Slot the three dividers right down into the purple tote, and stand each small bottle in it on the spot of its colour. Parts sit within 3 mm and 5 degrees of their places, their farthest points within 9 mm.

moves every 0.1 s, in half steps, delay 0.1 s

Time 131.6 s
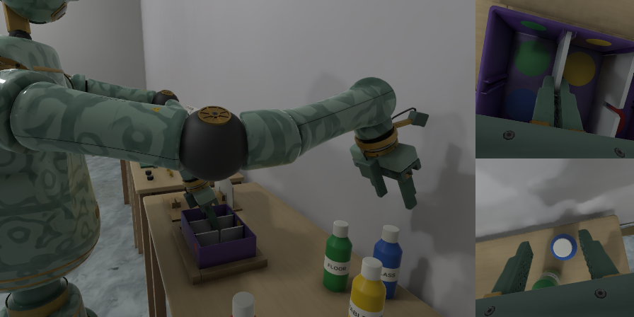C515 R580557384546587518537500407056e492519339 L488597437532594514539500408004e444519490

hold
L500516502
L500506502500500500518
L500502502
hold
hold
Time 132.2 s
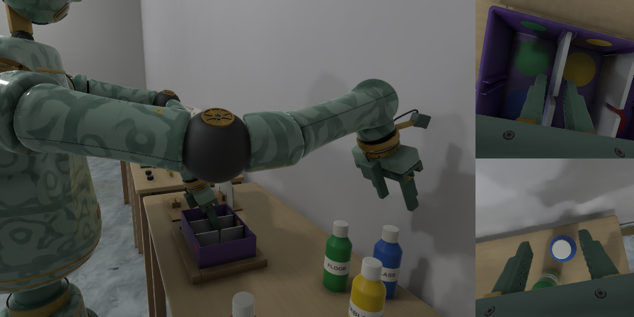C515 R581557383546587518537500407056e492519339 L488598437532594514539500408022e444519490

L498494500
L498480500
L498458500
L498434501500502500500
L496422507500506500500
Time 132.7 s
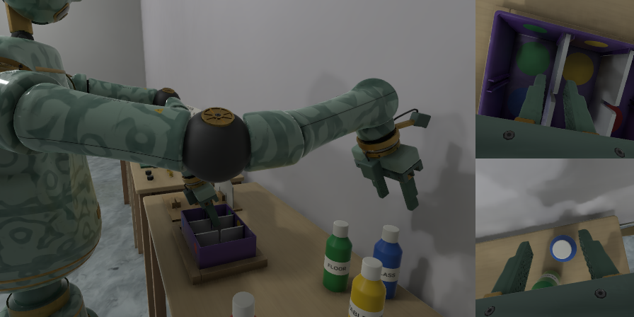C515 R581557383546587518537500407056e492519339 L488591437533594514539500408022e444513492

L500432527500518500500
L501446546500530498500
L502458556500536498500
L502462556500538498500
L501462554500540498500
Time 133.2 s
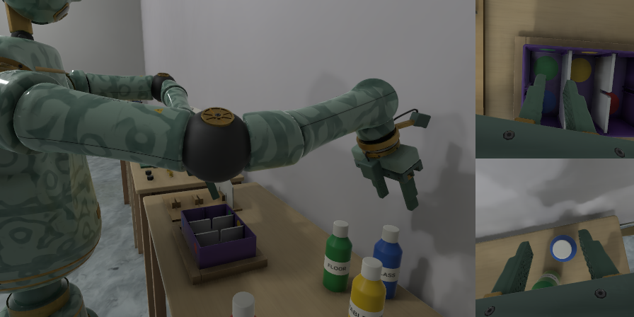C515 R581557384546587518537500407056e492519339 L488576447536593506517500401022e437503507

L501462554500538498500
L502462556499538498500
L501464556498538500500
L500464558500538498500
L501468556500538498522
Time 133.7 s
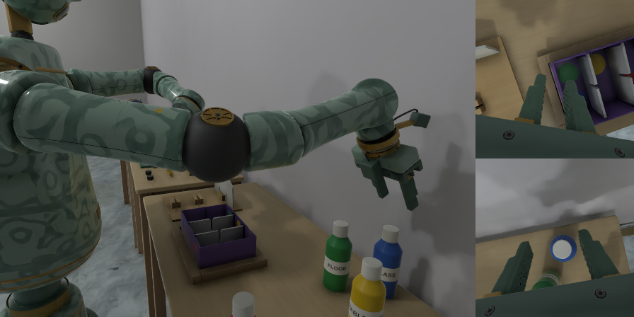C515 R581557384546587518537500407056e492519339 L488565462537593492481499402022e423498522

L502470556500538498500
L504472559500538498500
L503472561500538498500
L501474562499540498500
L501476562499540498500
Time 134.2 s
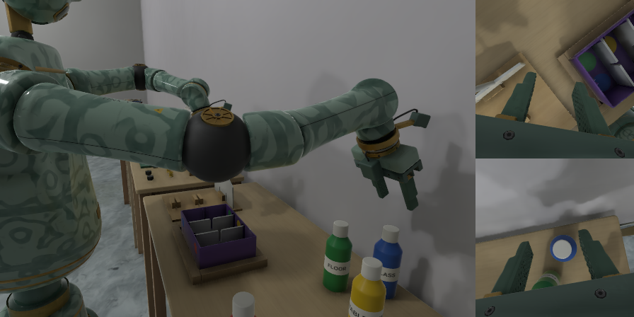C515 R581557384546587518537500407056e492519339 L489557478534592480448500414044e411496530

L501476560500540498500
L503476561500540498500
L503476563500538498500
L503476563500538498500
L503474561500538498500
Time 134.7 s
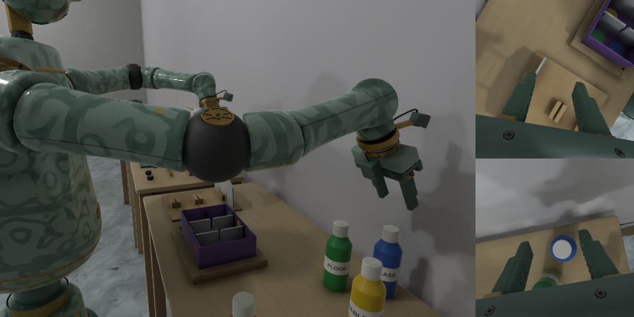C515 R581557384546587518537500407056e492519339 L489551495526591469422501438044e406496532

L504476557500538498500
L506482551500534498500
L504504532500520498500
L501522513500508498500
L500520502
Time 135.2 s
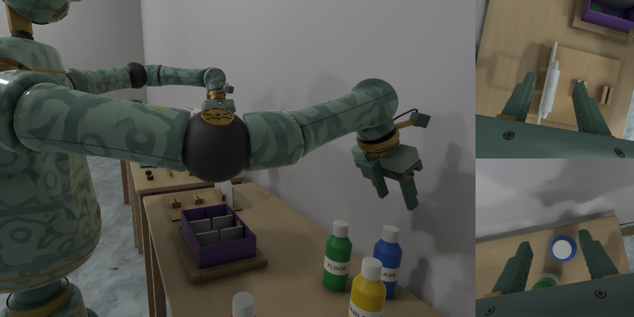C515 R581557384546587518537500407056e492519339 L490549507518591463408502461044e409496531

hold
hold
hold
hold
L496518499
L497538497
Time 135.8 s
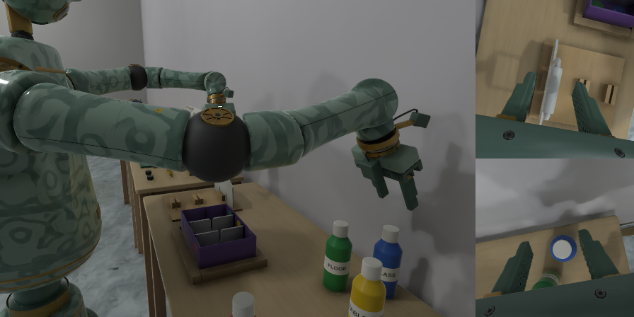C515 R581557384546587518537500407056e492519339 L490551507518591463408503461044e409497531

L497548497e500518502
L498550500e502518500
L500546500500498498500e502516500
L500536500e502516500
L500518500
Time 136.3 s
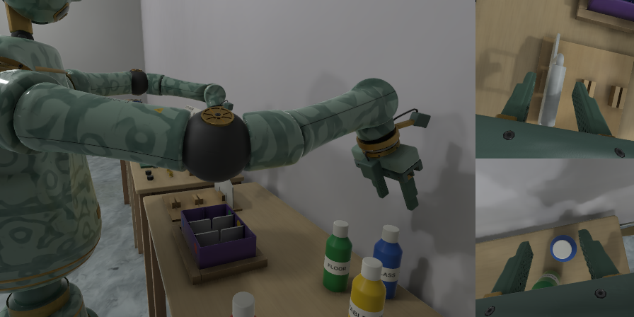C515 R581557384546587518537500407056e492519339 L490563507519591463408503461044e409502531

L500506502500500500500
hold
L498498500500500500460
L499498498500500500460
L498498500500500500474
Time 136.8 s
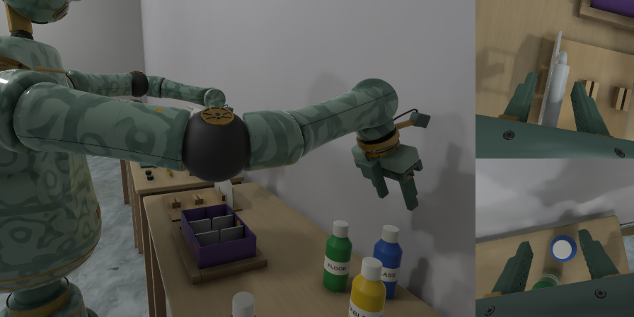C515 R581557384546587518537500407056e492519339 L490565507519591463408503461015e409503531

hold
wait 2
L498478500
L499458496
L497440479
L495434455502500500500
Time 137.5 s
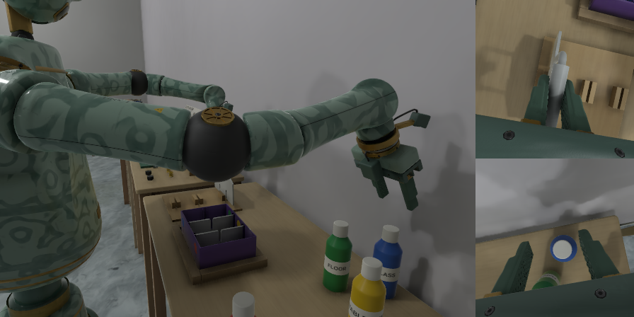C515 R581557384546587518537500407056e492519339 L490560507519591463408503460015e409499531

L493444428
L495458406501502502500
L495466396501502502500
L496468394
L494472393502500500500
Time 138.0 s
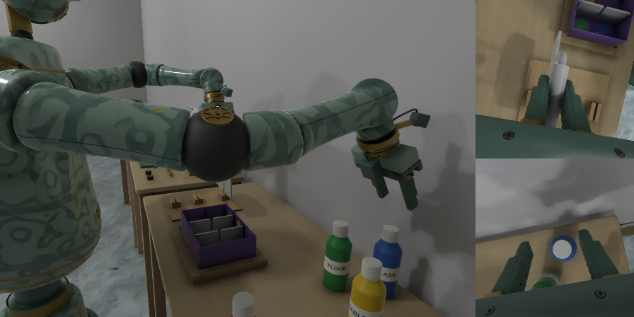C515 R581557384546587518537500407056e492519339 L490547484518592465408503461015e413493527

L493474395
L496478394501500502500e543474461
L496486392501500502500
L496490392
L494492391502500500500
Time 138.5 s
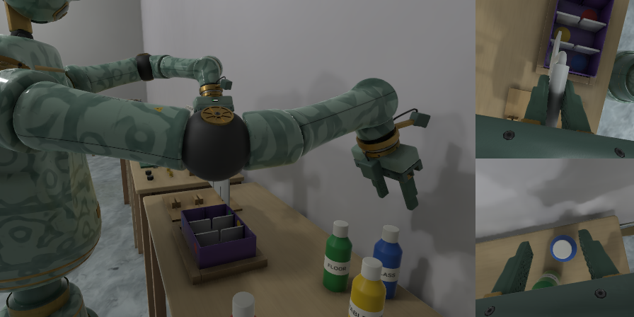C515 R581557383546587518537500407056e492519339 L489542455516593466408502461015e425487517

L494494393
L496496392502502500500
L498498403
L500502418500500502500
L499516452
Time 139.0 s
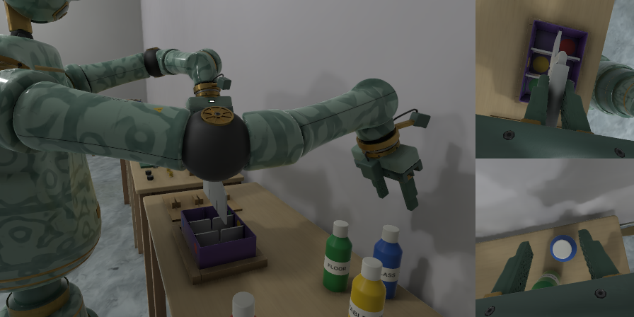C515 R581557383546587518537500407056e492519339 L489541427515593468408502461015e437485500

L498526483500500500500
L498518500
hold
hold
hold
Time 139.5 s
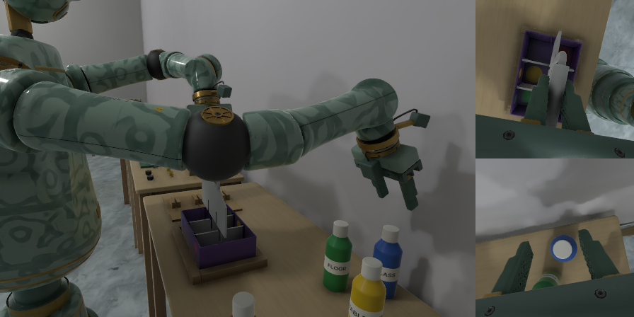C515 R581557384546587518537500407056e492519339 L489545423515593467408501461015e439487499

L506500501
L510504500500498500500
L506510500
L502512499
L501514494
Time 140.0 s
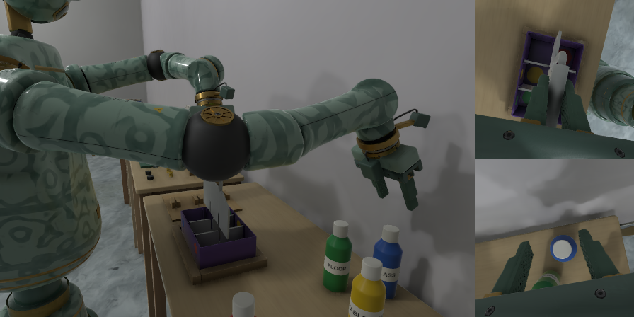C515 R581557383546587518537500407056e492519339 L491547423515593468408501461015e440488498

L502514490498500500500
L502514492
L501518494
L500522502496500499500
L496526507493500496500
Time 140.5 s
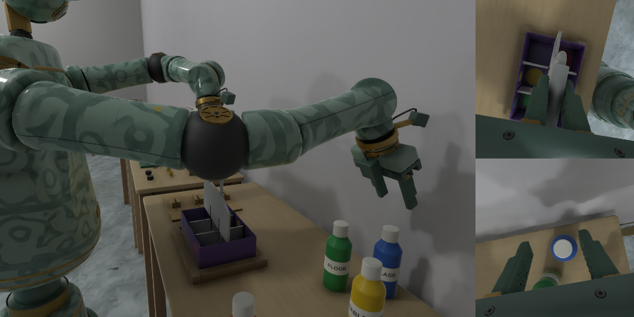C515 R580557384546587518537500407056e492519339 L491549423515593467408501461015e440491498

L495534511493500496500
L495542511492500498500
L497552505
L498560500
L499558498
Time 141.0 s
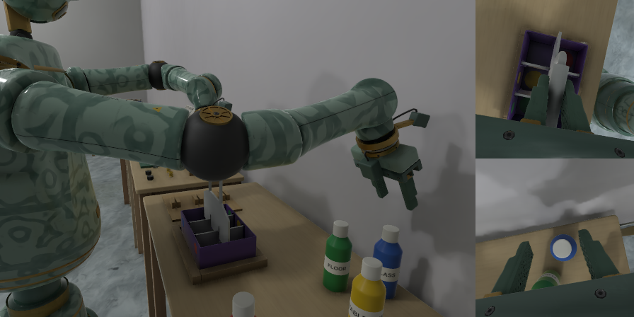C515 R580557384546587518537500407056e492519339 L490557425517591461408501461015e439497503

L499550498
L499542498
L499538496
L499536496
L499534496
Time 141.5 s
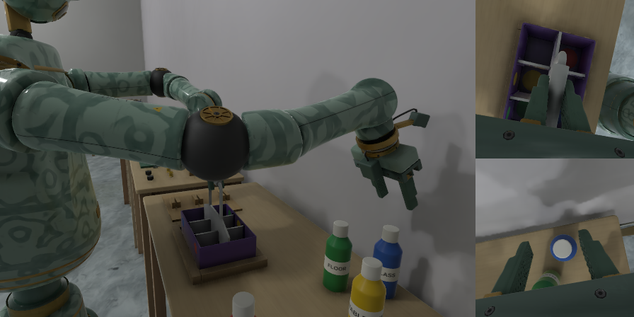C515 R580557384546587518537500407056e492519339 L490566425517591462408501460015e439502502

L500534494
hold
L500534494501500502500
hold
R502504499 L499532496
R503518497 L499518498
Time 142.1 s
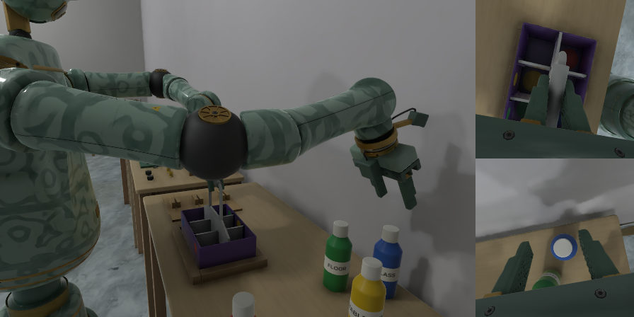C515 R580557384546587518537500407056e492519339 L490566425518590461408501460015e439502502

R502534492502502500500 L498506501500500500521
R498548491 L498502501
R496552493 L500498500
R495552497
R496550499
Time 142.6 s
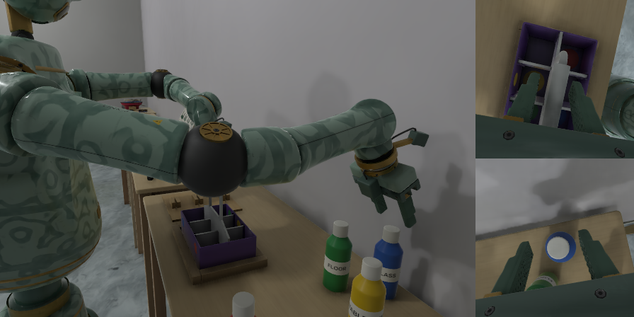C515 R580568382546587519536501407056e491525338 L490567425518590461408502460036e439502503

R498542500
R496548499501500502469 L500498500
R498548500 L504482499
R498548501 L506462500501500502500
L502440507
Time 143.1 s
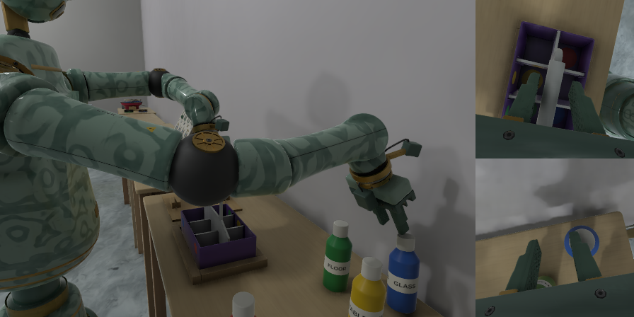C515 R579570382550585518537499407025e490527337 L489563425518590461408502460036e439499503

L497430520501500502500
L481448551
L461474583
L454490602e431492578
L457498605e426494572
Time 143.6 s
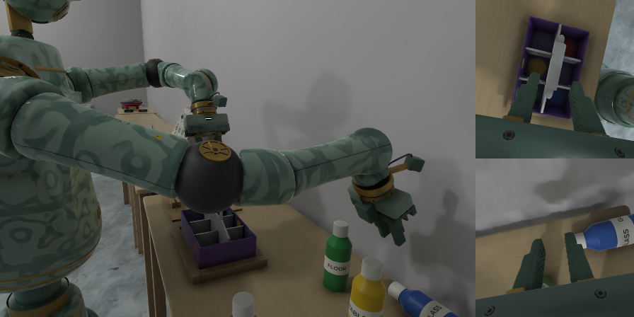C515 R579576382547586519536501407025e490529338 L484551438518591462408501460036e427493516

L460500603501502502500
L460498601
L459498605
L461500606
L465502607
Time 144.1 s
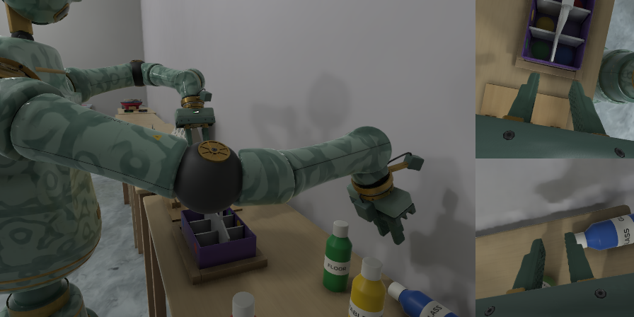C515 R579576382547586519536501407025e490529338 L473550466517591462408501461036e405494532

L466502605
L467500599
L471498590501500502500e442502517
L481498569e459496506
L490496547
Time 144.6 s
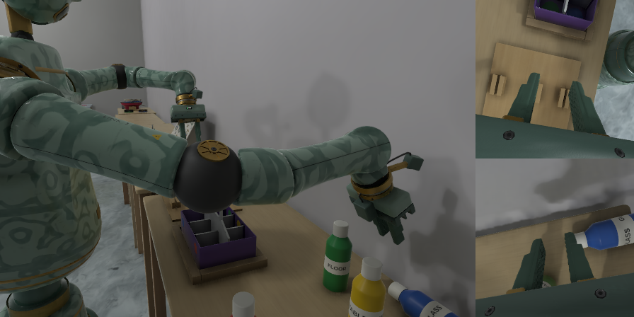C515 R579576382547586519536501407025e490528338 L465550492516591462408500461036e388495538

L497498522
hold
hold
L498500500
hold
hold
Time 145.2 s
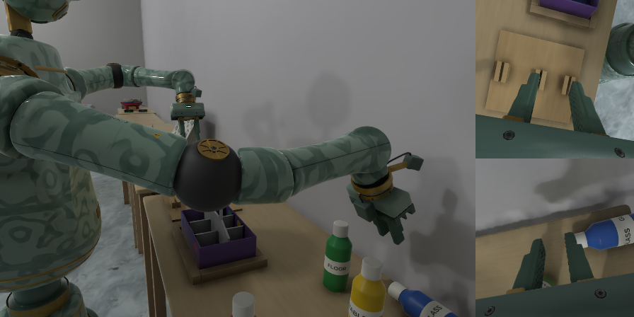C515 R579576382547586519536501407025e490528338 L464550496516591462408500461036e387495538

R500484500500500500531
R498468500
R482456506499500504500
R464454512497498505500
R441462520496494509500
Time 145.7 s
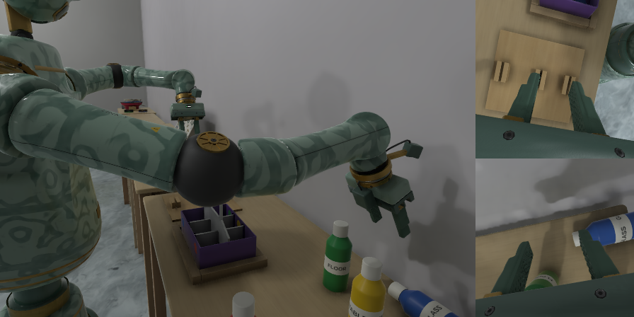C515 R576568383545587519537501407056e490525335 L464550496516591462408500461036e387495538

R422474524495494513500
R421484519495494513500
R431490514495494511500
R447494505498496510500
R464498497498496508500
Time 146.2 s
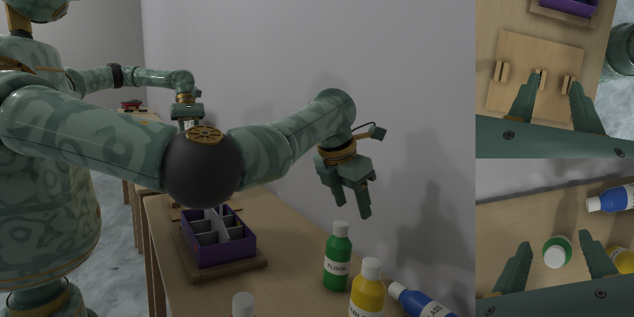C515 R558563388536592517541501409056e489523327 L464550496516591462408500461036e387495538

R483500496
hold
hold
R498516501
R495532503
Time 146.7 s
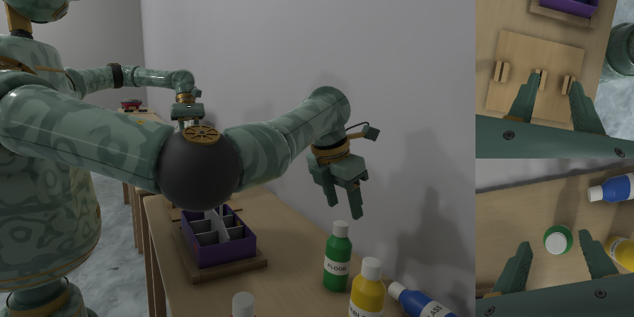C515 R556565387534593517542501409056e488523326 L464550496516591462408500461036e387495538

R496542501e495528503
R496544501e495530503
R496540499
R498528500
R500514500
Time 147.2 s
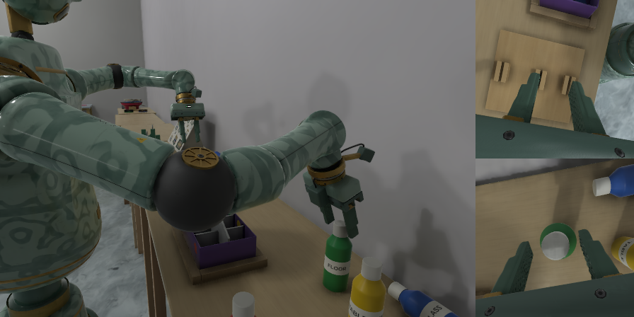C515 R555575387534593517542501409056e487529326 L464550496516591462408500461036e387496538

hold
hold
R498500500500500500469
hold
hold
